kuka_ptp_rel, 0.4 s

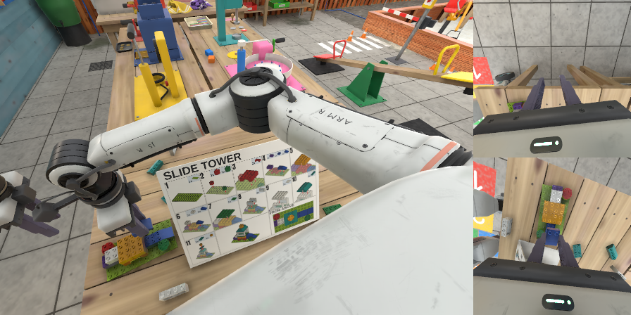R joints 84 -4 -100 77 -95 80 -8, 416 92 117, 1 0 -100, 100 0 1, 31. L joints 55 35 -49 66 57 -94 -71, 560 320 78, 0 0 -100, 100 -3 0, 41. Torso joints 384. Base. Head -29 50. Camera 137 -37 608, 56 -31 -77, -48 -88 0

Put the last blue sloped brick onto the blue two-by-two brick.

R: PTP_REL {A1 -3.72, A2 -0.99, A3 -2.82, A4 -2.08, A5 -2.62, A6 -3.15, A7 1.06}
R: GRIP(20.6)
